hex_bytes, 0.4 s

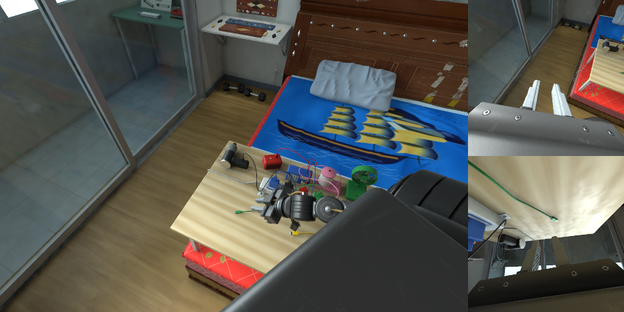R 84 748 430, -60 67 44, -50 12 -86, 24. L -568 454 162, -2 62 78, 97 19 -13, 25. Base. Head -35 48. Camera 1602, 0 74 67, 100 0 0

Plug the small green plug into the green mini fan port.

8058339DC33F70E534C6F800800800800800800C4B800800800800800
